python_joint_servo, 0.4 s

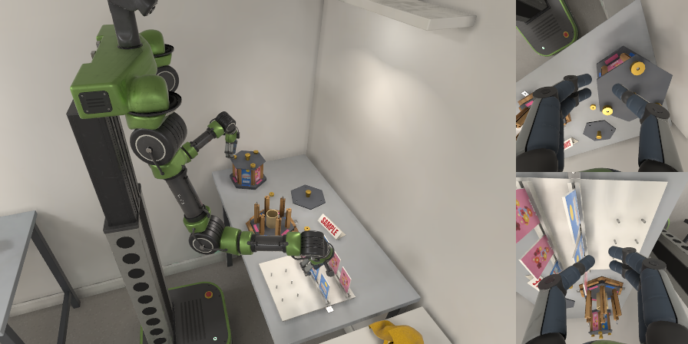R joints 24 10 90 31 -75 149, 538 -336 1001, -9 22 -97, -98 -19 5, 20, tips 0 -19 145, 12 18 147, -12 18 146. L joints 23 -14 127 -24 -80 -146, 374 390 1067, 0 0 -100, 50 87 0, 29, tips 0 24 145, 12 -23 147, -12 -23 147. Torso joints 822. Base. Camera 151 -1022 2020, 20 77 -60, 97 -24 1
right.servo_j([0.413, 0.170, 1.572, 0.539, -1.310, 2.601])
right.gripper.move(0.020)
right.move_thumb(0.000, -0.019, 0.145)
right.move_index(0.012, 0.018, 0.147)
right.move_middle(-0.012, 0.018, 0.146)
left.servo_j([0.396, -0.236, 2.210, -0.410, -1.402, -2.541])
left.gripper.move(0.029)
left.move_thumb(0.000, 0.024, 0.145)
left.move_index(0.012, -0.023, 0.147)
left.move_middle(-0.012, -0.023, 0.147)
torso.move(0.822)
base.move(0.000, 0.000, 0.000)

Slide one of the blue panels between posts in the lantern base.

right.servo_j([0.488, 0.214, 1.497, 0.547, -1.284, 2.615])
right.move_middle(-0.012, 0.018, 0.147)
left.move_thumb(0.000, 0.023, 0.145)
